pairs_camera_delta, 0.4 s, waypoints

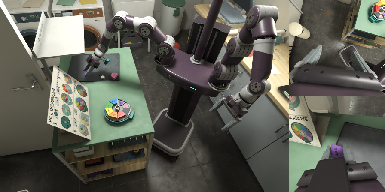R -431 -181 1295, -62 73 29, -56 -67 49, 37. L 352 108 825, -45 64 62, -31 -76 57, 94. Base. Camera 1009, 4 -62 -79

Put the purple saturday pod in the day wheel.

R: position x=+63 y=+40 z=-38 rotation rx=+0.7 ry=-15.7 rz=-20.6 grip=-10 | L: position x=+0 y=+0 z=+0 rotation rx=+0.1 ry=-0.1 rz=+0.0 | base forward=+0 left=+0 turn_left=+0.0
